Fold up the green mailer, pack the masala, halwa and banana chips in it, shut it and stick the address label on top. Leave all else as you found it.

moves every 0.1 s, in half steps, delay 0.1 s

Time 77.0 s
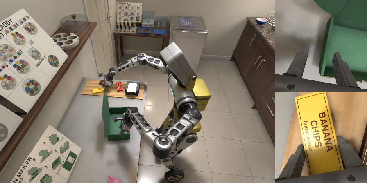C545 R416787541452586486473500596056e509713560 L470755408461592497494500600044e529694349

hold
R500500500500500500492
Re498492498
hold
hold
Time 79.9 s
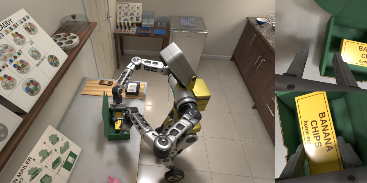C545 R464776443505587451400501492056e495709531 L470755408461592497494500600044e529694349

R500588502500500502500
R500552504
R500524504
hold
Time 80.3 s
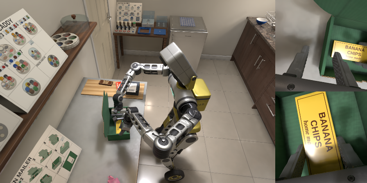C545 R464789443504587450400500492056e495716529 L470755408461592497494500600044e529694349

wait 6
R500498500500500500521
hold
R500500500
hold
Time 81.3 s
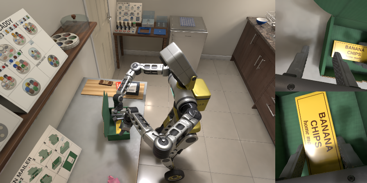C545 R464789444504587451400500492056e495716529 L470755408461592497494500600044e529694349

hold
hold
R500472500
R500420500e499454512
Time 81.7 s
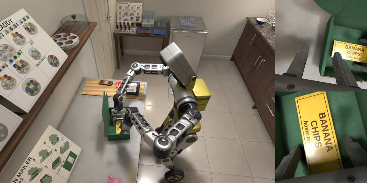C545 R464787444504587450400500492077e495715530 L470755408461592497494500600044e529694349

R499388512500502500500e504434524
R499388530500508500500e512438541
R496414560500520500500e524442563
R495452592500538500500
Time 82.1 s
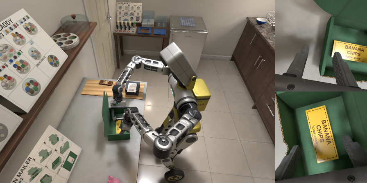C545 R463763453498587450400499504077e498701539 L470755408461592497494500600044e529695349

R495478614498550500500
R494492622498552498500
R494496624500550498500e566488589
R494498626502550500500e571488579
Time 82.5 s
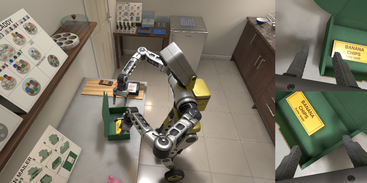C545 R462761480479586454409500542077e511696561 L470755408461592497494500600044e529695349

R490498626500550500500e573500574
R483500627500550498500e570510563
R473502626500552498500e562508548
R460502623502554500500
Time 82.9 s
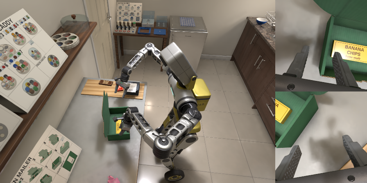C545 R458761505465586464429501570077e527697575 L470755408461592497494500600044e529694349

R446502617502554500500
R433504612500552500500
R425506607500552500500
R423506605502552500500e483492488
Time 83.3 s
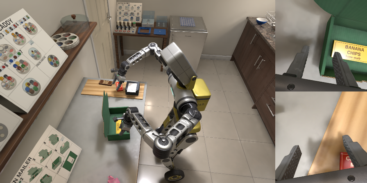C545 R445762530454586480462501593077e530699578 L470755408461592497494500600044e529694349

R423504605502552500500
R421502605502552500500
R423504603500552500500
R423504603500552500500
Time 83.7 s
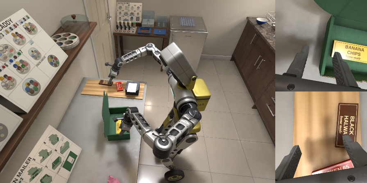C545 R428763553450587500501501600077e523699573 L470755408461592497494500600044e529695349

R440504578502540500500e456504461
R471500533502518502500e474496477
R493498505e496496496
hold
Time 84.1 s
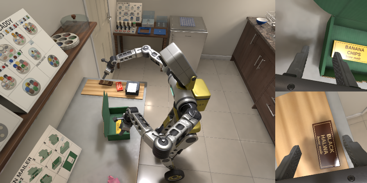C545 R420763563451587509519500598077e517699568 L470755408461592497494500600044e529695349

hold
R496536502500504500500
R496570504500506500500
R496584504
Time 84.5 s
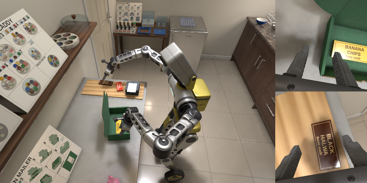C545 R420771564451587510521500598077e515702567 L470755408461592497494500600044e529695349

R498578502500502500500
R500568500
R500554498e485520486
R500530500
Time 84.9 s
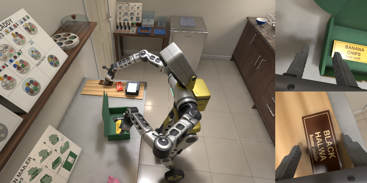C545 R419786564451587511522500598077e512709564 L470755408461592497494500600044e529695349

hold
hold
R500500500500500500470
hold
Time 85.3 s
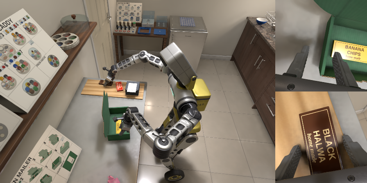C545 R419787564451587511522500598062e512709563 L470755408461592497494500600044e529695349

hold
R500500498
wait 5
R500500498
hold
hold
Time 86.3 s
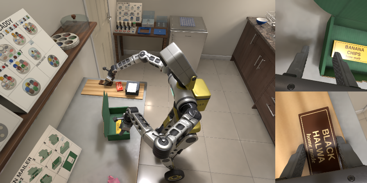C545 R419787564451587511522500597055e512709563 L470755408461592497494500600044e529695349

hold
R498448500
R500396498
R507372493
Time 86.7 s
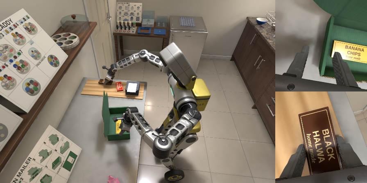C545 R419776564451587511522500598055e514705566 L470755408461592497494500600044e529695349

R516384479500496500500e526450521
R533418451500478500500e537462528
R556456423500458500500e545478535
R569482408500450500500e547492535
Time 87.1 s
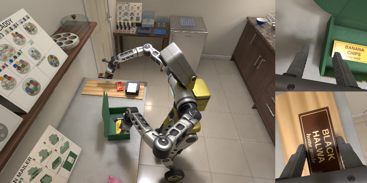C545 R427758553450587503506500600055e522696572 L470755408461592497494500600044e529695349

R574494399500448500500e541502530
R575500395500448500500e534504523
R577500395498448500500e526502517
R577500393498448498500
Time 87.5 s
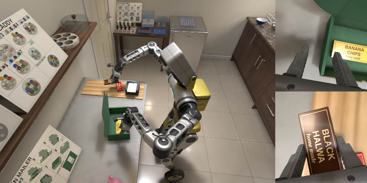C545 R443757531452587484468500595055e530697577 L470755408461592497494500600044e529695349

R575500393500448500500
R569502390500448500500
R560502385498448500500
R540502379498448498500e451486465
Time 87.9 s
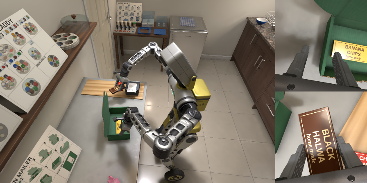C545 R458758507462587467434500575055e528697576 L470755408461592497494500600044e529695349

R522504376500448498500e433480447
R511504372500450500500e426486434
R508504374498450500500e427496426
R508502376498450500500e431502421
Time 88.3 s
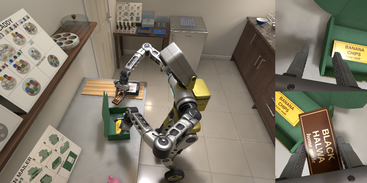C545 R462759480479587456410501544055e513694562 L470755408461592497494501600044e529695349

R506502376500452502500e434508413
R506504376500452502500e439516406
R506506378498454500500e447522402
R504528394498458500500
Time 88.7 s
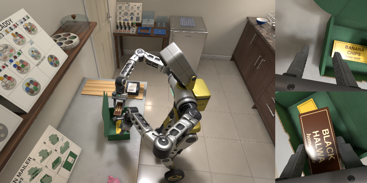C545 R463760452496587451400501509055e499697541 L470755408461592497494501600044e529695349

R505556414500466502500
R503588450500480502500
R500604484e493560473
R498588502e499544490
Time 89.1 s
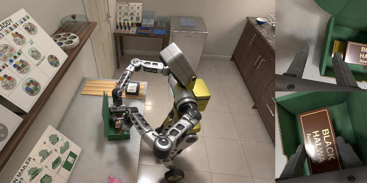C545 R464777440505587450400500491055e494710528 L470755408461592497494500600044e529695349

R500554504e499526492
R500524502e500510498
R500506502500500500500
hold
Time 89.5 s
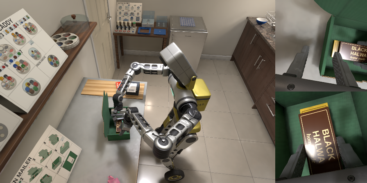C545 R464785440504587450400500492055e494713527 L470755408461592497494500600044e529695349

hold
hold
R500500500500500500520
hold
hold
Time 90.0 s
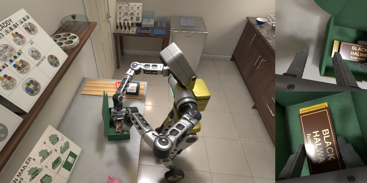C545 R464784440504587450400500492075e494713527 L470755408461592497494500600044e529695349

hold
R500492500
R500448502
R499400508e504444520
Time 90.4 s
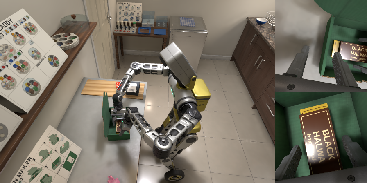C545 R464780440504587450400500492075e495711528 L470755408461592497494500600044e529695349

R496396538506500501500e510438537
R495420574510498501500e517448552
R492458606514494501500e524466565
R488488623518494502500e528480567
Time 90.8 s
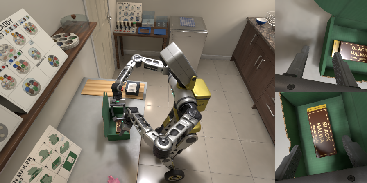C545 R463762455504590456401499490075e498700539 L470755408461592497494500600044e529695349

R487502629518494502500e532488567
R489506632518494502500e534496566
R489506632518494502500e536498562
R489506632518494502500e537496556
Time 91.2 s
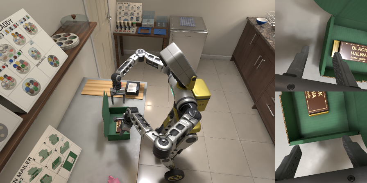C545 R460763483504595468401499486075e506698554 L470755408461592497494500600044e529695349

R489504632520494502500e537494550
R487504631520494504500e538496546
R487504631518496504500e536500542
R487504631518496502500e536500538
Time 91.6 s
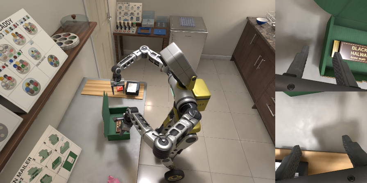C545 R458763512502598481402499482075e514697564 L470755408461592497494500600044e529695349

R489504632520494502500e531502531
R489502630520494502500e529502527
R489504630518496502500e530504525
R488504621516496504500e524504520
